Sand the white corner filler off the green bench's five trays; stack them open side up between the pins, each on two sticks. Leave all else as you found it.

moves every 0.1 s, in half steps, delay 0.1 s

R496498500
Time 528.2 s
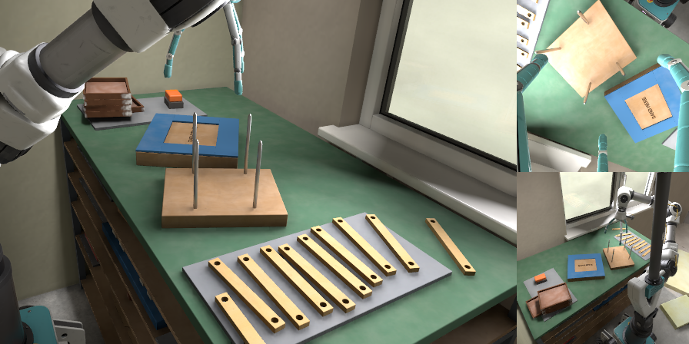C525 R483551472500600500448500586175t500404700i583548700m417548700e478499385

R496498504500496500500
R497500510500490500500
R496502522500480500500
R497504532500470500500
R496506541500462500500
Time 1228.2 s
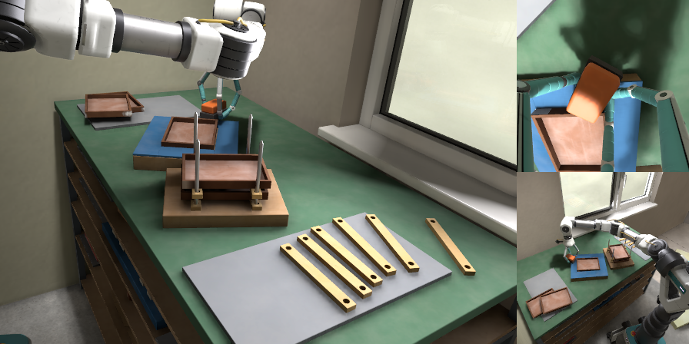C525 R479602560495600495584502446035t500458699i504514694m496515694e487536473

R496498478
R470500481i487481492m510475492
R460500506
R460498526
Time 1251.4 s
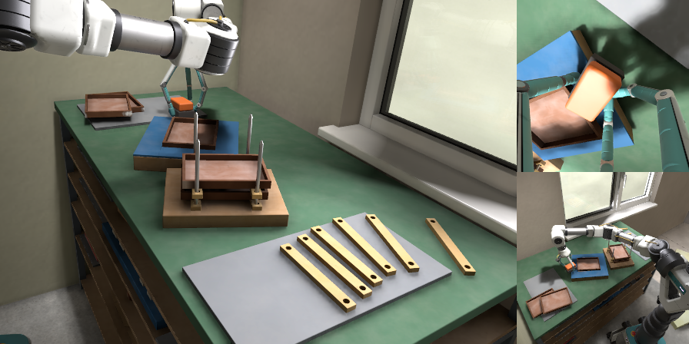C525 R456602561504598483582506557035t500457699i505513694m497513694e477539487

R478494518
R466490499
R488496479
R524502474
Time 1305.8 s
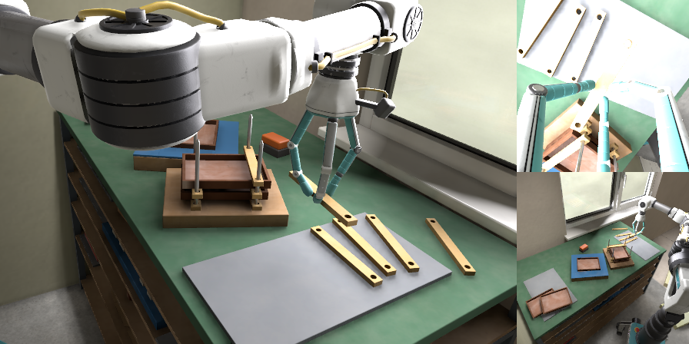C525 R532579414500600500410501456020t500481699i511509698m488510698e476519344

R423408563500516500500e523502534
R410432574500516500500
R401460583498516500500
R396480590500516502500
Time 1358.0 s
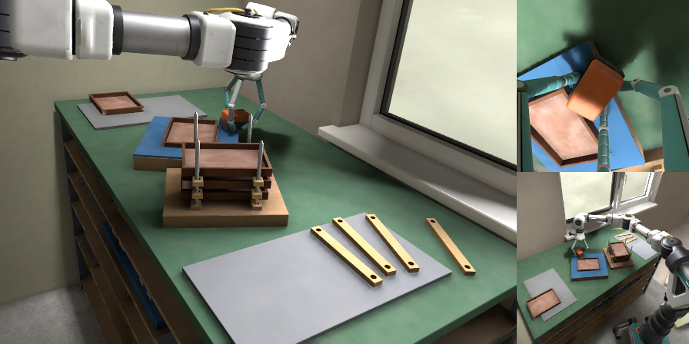C525 R494602543487599502560509420044t500456698i516514697m483512697e493529453

R471496487
R480500458
R510500473
R527496508
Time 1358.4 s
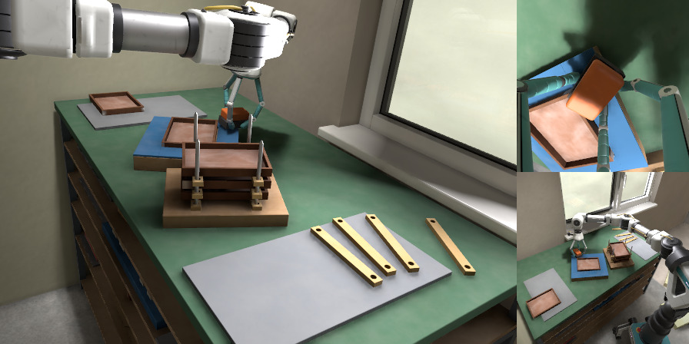C525 R492602544487599502559509420044t500456698i516514697m483512697e493528453

R511492529
R482494524
R471498487
R484498455502502498500
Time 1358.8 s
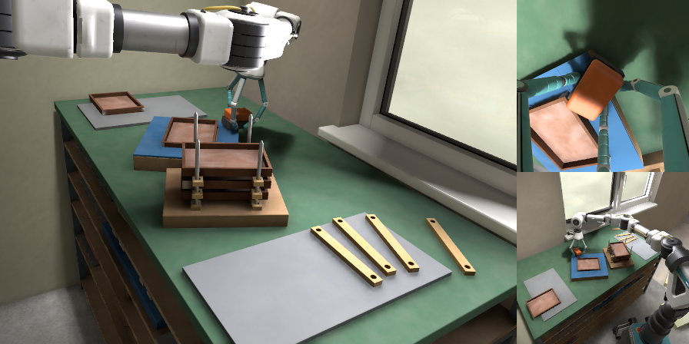C525 R494603546487599501560509420044t500456698i516514697m483512697e492528456

R532498451502516498500
R565496466502528498500
R567494484500528498500
R542496496
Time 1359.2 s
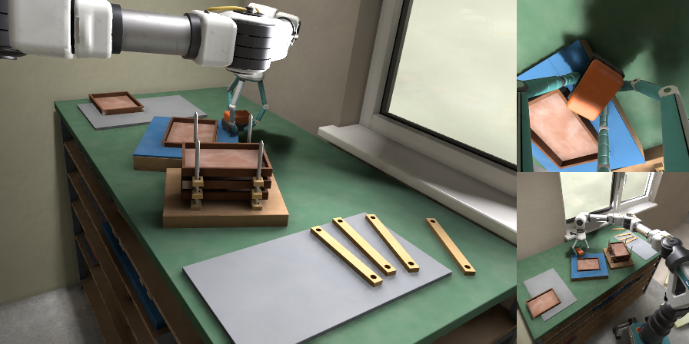C525 R496603541488599503554509416044t500456698i516514697m483512697e495528449

hold
R502494498
hold
hold
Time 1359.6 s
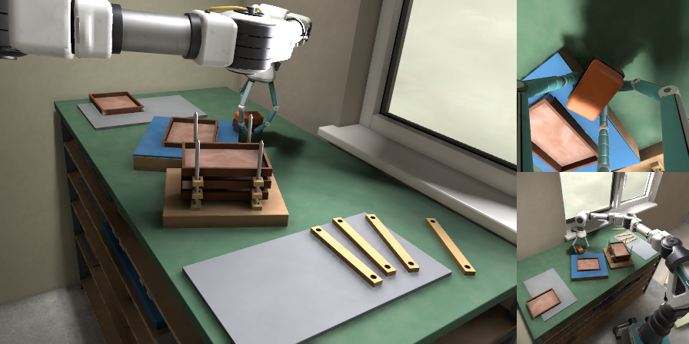C525 R502603540489599503548508412044t500456698i516514697m483512697e495527449

R476494518500484502500
R453494536498470504500
R435494540498470504500
R436494526
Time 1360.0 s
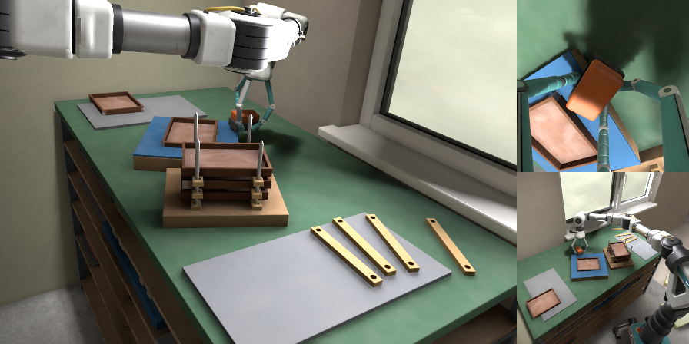C525 R498602544487599502556509417044t500456698i516514697m483512697e494528452

R452496484
R474500456
R508500473
R525494508i500474495m498479496
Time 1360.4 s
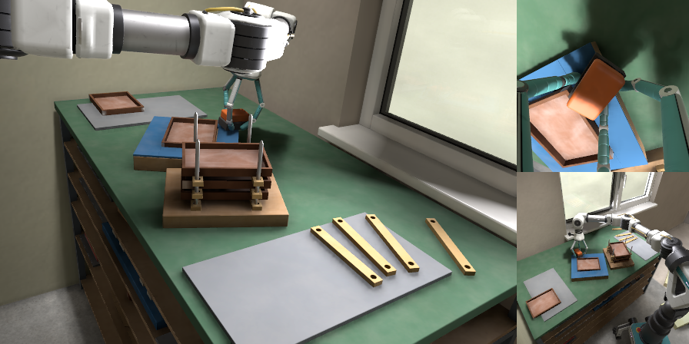C525 R492603542487599501559509420045t500456698i517514697m483512697e493528453

R509490531
R484494524500498500500
R471498485
R480500458
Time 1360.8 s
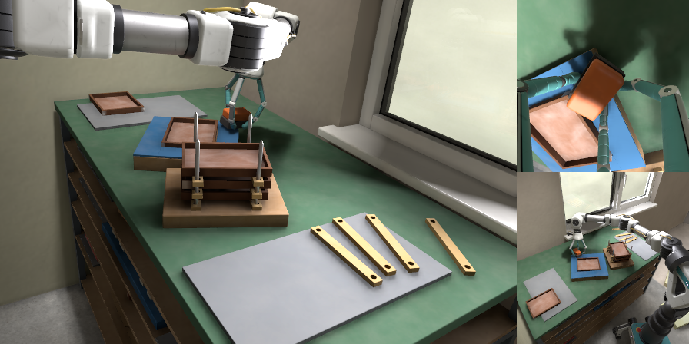C525 R492602546486599501560509421045t500456698i517514697m483512697e492529456

R508498473
R525494506
R509492529
R484494524
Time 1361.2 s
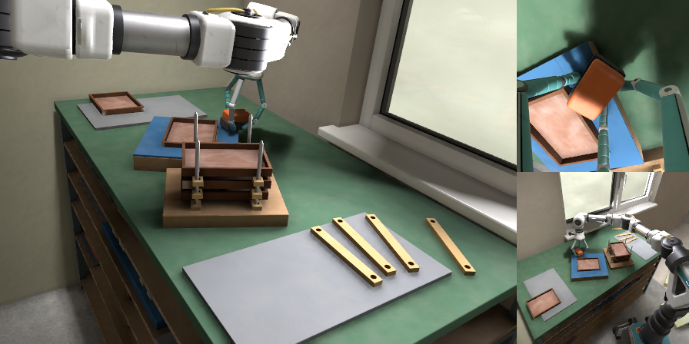C525 R494602544486599501560509421045t500456698i517514697m482511697e493529452

R471498487
R480500458
R510498473
R525494506e490496521
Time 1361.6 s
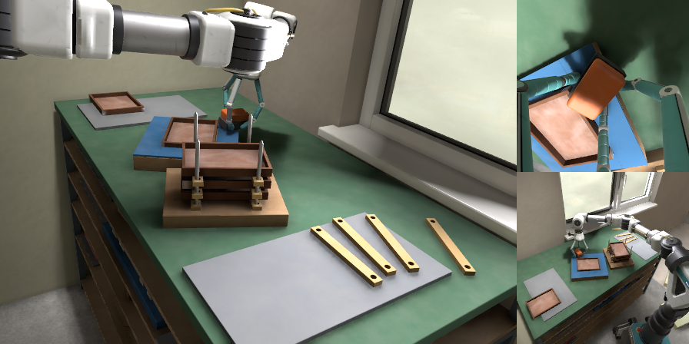C525 R492603542487599501560509420045t500456698i517514697m482511697e493529453

R509490529
R484494524
R471498487
R480500458
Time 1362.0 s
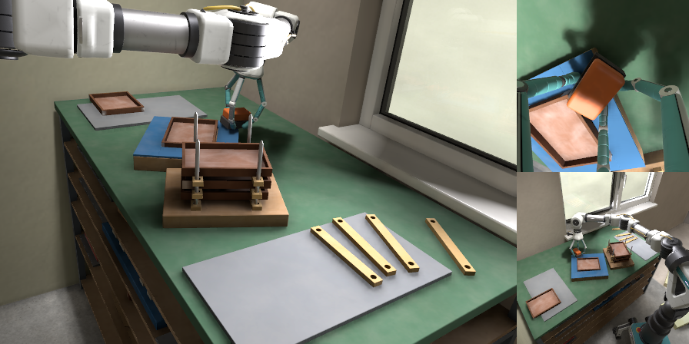C525 R492602546486599501560509421045t500456698i517514697m482511697e492528455

R510498473
R525494506
R511490529
R484494526
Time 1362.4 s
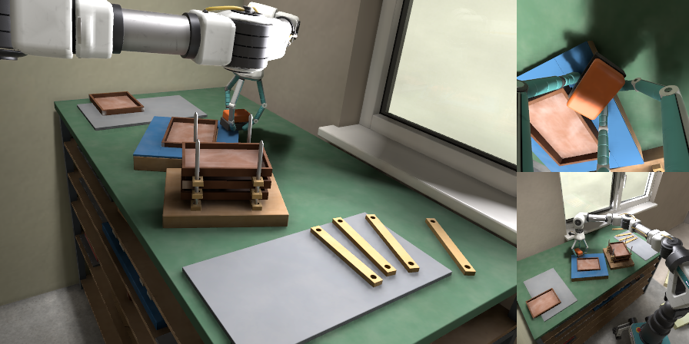C525 R494602544486599501560509421045t500456698i517514697m482511697e494528452

R471498487
R482500455502502498500
R532500453502516498500
R569498466502528496500
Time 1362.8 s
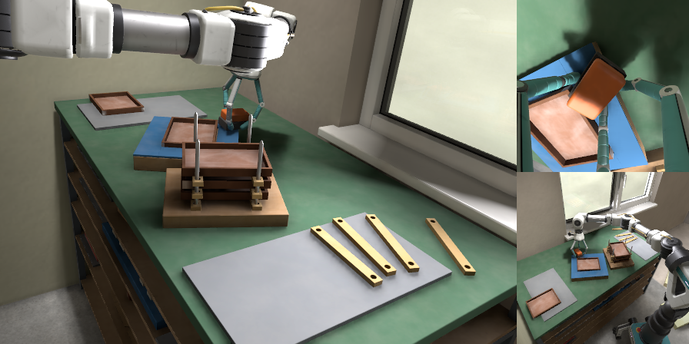C525 R492603542487599501559509420045t500456698i517514697m482511697e493528453

R571494486502528496500
R544496494
hold
hold
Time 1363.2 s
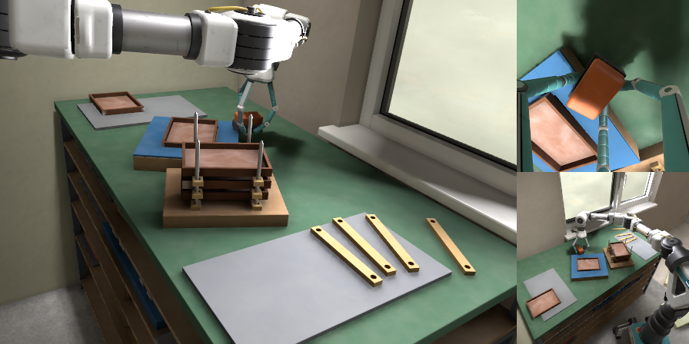C525 R502603540489599503549509413045t500456698i517514697m482511697e495527448

hold
hold
R484484505500494500500
R469470515500486498500
R443464533500474498500
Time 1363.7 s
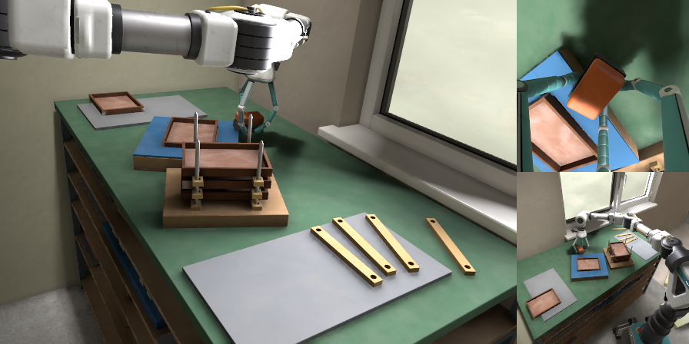C525 R502602540489599503549508413045t500456698i517514697m482511697e495527448

R420464547500466496500
R403474561497458494500
R396482568497454494500
R390490570497450494500
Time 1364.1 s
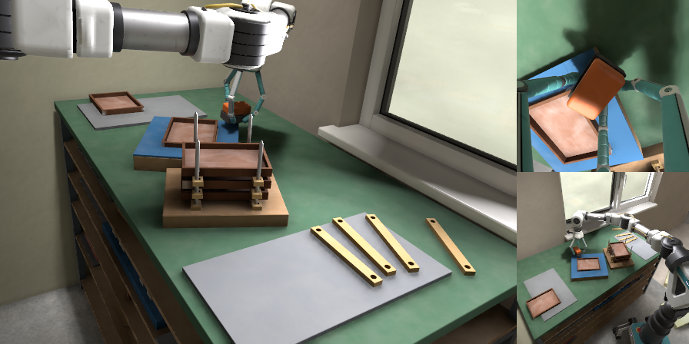C525 R491597547490600501563507423045t500456698i517514697m482511697e492527456

R392496568499450494500
R395504556499452494500
R403514541499456494500
R424522521500466496500
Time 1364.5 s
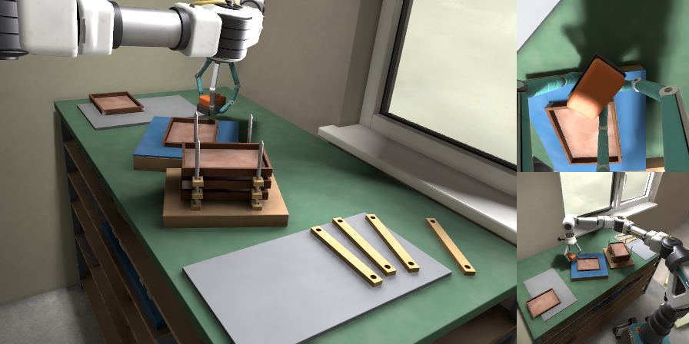C525 R474597558494600498582504443045t500456698i517514697m482511697e483527470

R444526503502476498500
R467520495502486500500
hold
hold
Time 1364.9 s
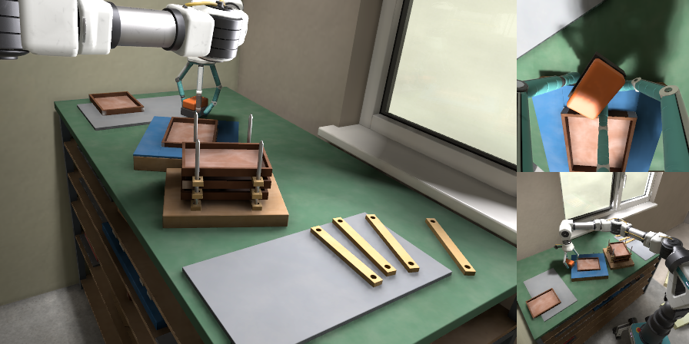C525 R463601561496600497591502458045t500456698i517514697m482511697e480529474

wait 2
R498494496500500500500
hold
R516494499498502500500
R548494500496506500500
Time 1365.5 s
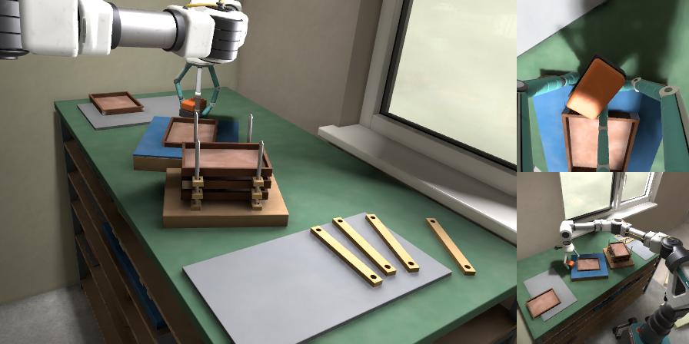C525 R463602560496600497591502459045t500456698i517514697m482511697e480529474

R580494501494508501500
R598494499492510501500
R587494490494508501500
R560494477
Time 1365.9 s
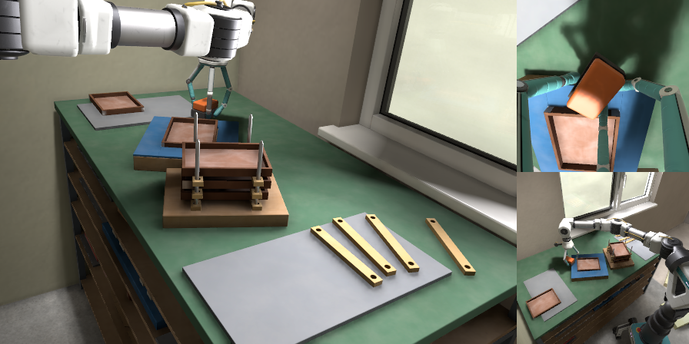C525 R474602561495600494589501455045t500456698i517514697m482511697e479529475

R517496468
R473500470e518500478
R465500489
R489498515i496475494m497479497
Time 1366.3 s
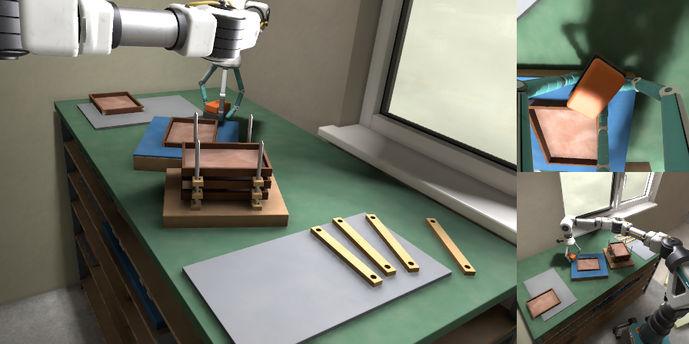C525 R480602557495600493588501453046t500456698i519513697m483512697e481528472

R518494518
R528492501
R508496479
R471500472
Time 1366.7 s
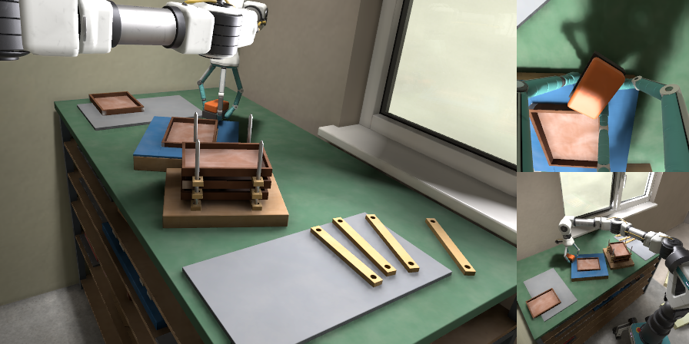C525 R480602559495600492588501453046t500456698i520513697m483512697e479527474

R465502491
R489498517
R514494519i490476493
R520490502500502500500
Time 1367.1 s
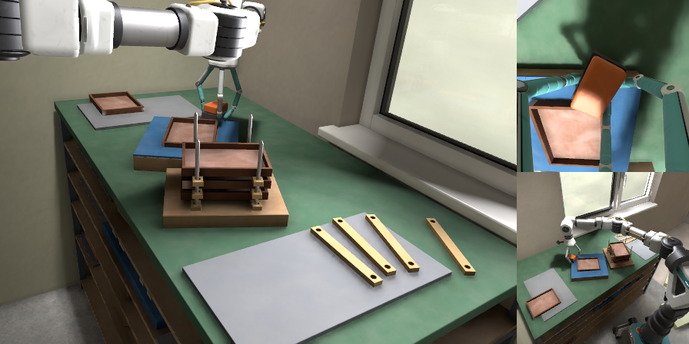C525 R479602557495600492589500454047t500458698i522513698m485515697e481528473

R504494480
R474500474
R465502491
R491498517
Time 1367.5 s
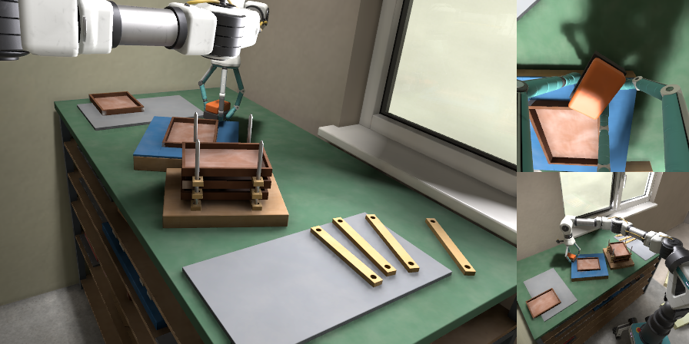C525 R480601557495600493588501453046t500457698i520513697m483513697e481528472

R514494519
R520490500
R504494480
R471500472
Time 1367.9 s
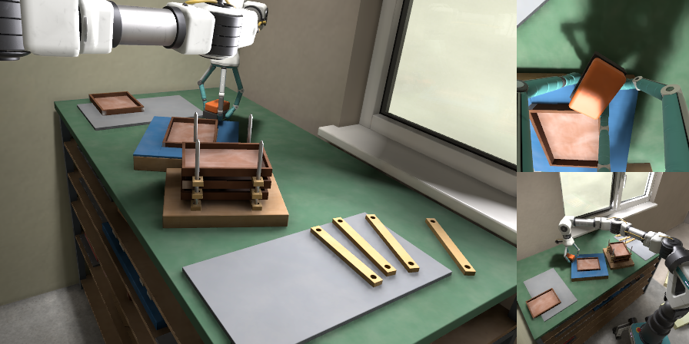C525 R480602559495600492588500453047t500457698i520514697m482513697e479528475

R465502491
R491498517
R514494519i489475493
R522490502
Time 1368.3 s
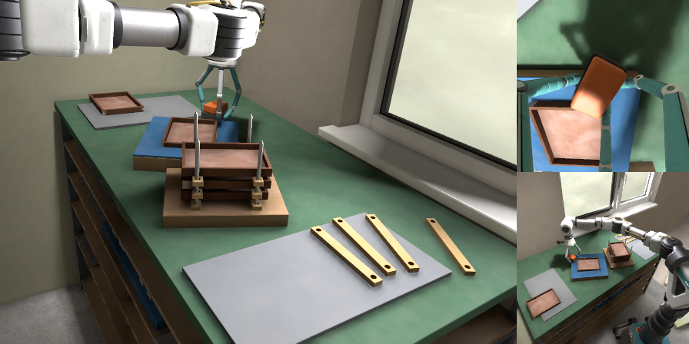C525 R479602557496600492588500453047t500458698i522514697m484515697e481528473

R506494481t500536492i475483489m523484489
R474500474i477483490m524485489
R465502491i480481490
R490498519i492479494m511478493
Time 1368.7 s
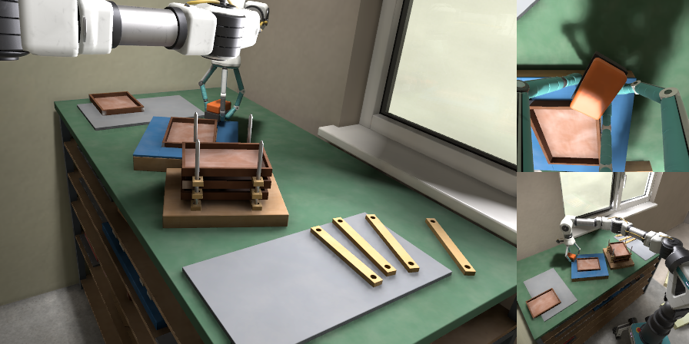C525 R480602557495600492588500453039t500460698i510516695m490517695e481528472

R520492520i494478495m502477496
R530490499
R508494479i496477495m501477496
R472500474i497477495m501476496
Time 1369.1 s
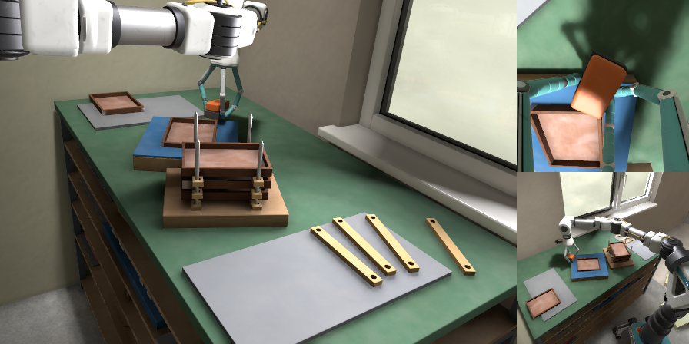C525 R480602559495600492588500453037t500459698i508515694m494516694e479528475

R465500491
R491496517t500535492i499477496m499476496
R520492520
R530490499i500477496m498475496
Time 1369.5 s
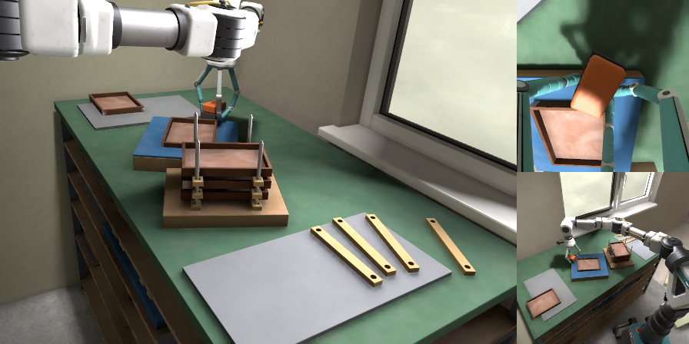C525 R477602558495600492588500453037t500459698i508515694m494516694e481528473

R508496479i501477496m497475496
R472500474i502477496
R465502491t500536491i503477497m496475497
R490496519i504477497m495475497
